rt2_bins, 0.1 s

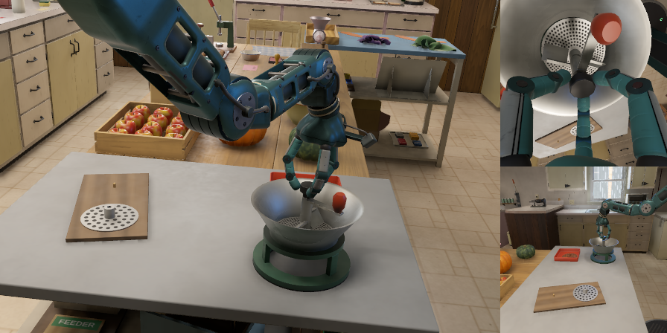R 610 79 981, -19 2 -98, -97 11 19, 33, tips 0 -28 152, 20 12 152, -20 12 153. Base. Camera -171 -489 1430, 67 63 -40, 70 -72 5

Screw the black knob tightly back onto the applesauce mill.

0 128 128 127 128 128 101 203 128 128 128 127 128 128 127 128 127 128 128 128
